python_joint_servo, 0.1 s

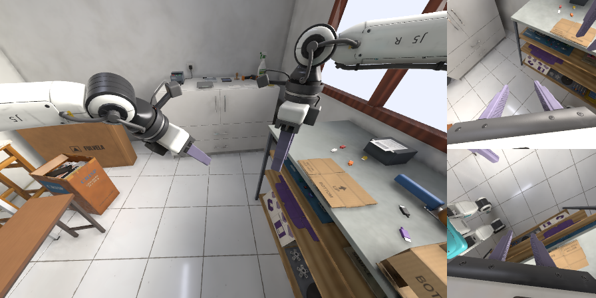R joints 132 39 -122 99 -56 84 -2, 442 -201 200, -5 4 -100, 77 -64 -7, 50. L joints 111 37 -100 111 -92 56 33, 511 28 185, 40 -41 -82, -71 -71 0, 70. Torso joints 317. Base. Head -7 38. Camera 156 -10 478, 78 -9 -61, -12 -99 0
right.servo_j([2.304, 0.688, -2.126, 1.720, -0.969, 1.466, -0.036])
right.gripper.move(0.050)
left.servo_j([1.932, 0.646, -1.751, 1.934, -1.605, 0.972, 0.573])
left.gripper.move(0.070)
torso.move(0.317)
base.move(0.000, 0.000, 0.000)
head.move(-0.120, 0.662)

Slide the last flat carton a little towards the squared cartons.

right.servo_j([2.305, 0.689, -2.125, 1.723, -0.970, 1.466, -0.034])
left.servo_j([1.934, 0.647, -1.751, 1.937, -1.606, 0.972, 0.576])
base.move(0.056, 0.000, 0.000)
